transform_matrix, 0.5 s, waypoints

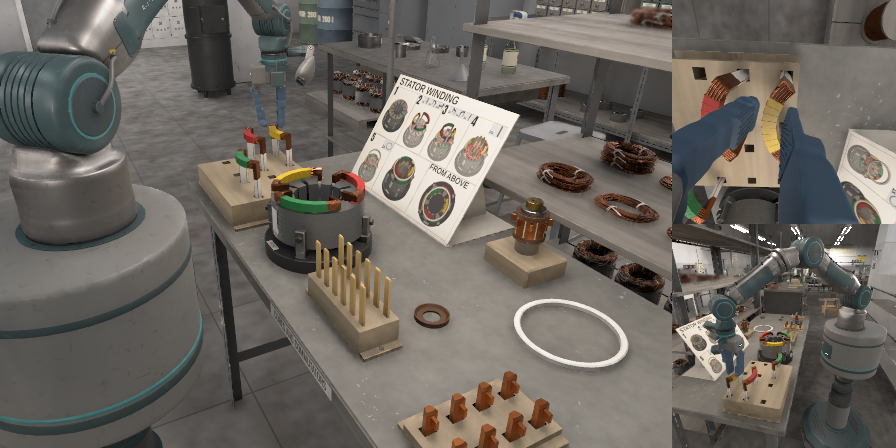R 667 291 157, 0 -1 -100, 83 -56 1, 28. Base. Camera -228 -739 567, 65 60 -46, 68 -73 0
matrix: 0.561 0.828 0.001 0.667 0.828 -0.561 -0.011 0.291 -0.009 0.007 -1.000 0.157; gripper: 0.028
base: 0.000 0.000 0.000

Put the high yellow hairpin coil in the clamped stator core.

matrix: 0.560 0.829 0.006 0.665 0.829 -0.560 -0.010 0.292 -0.005 0.010 -1.000 0.132
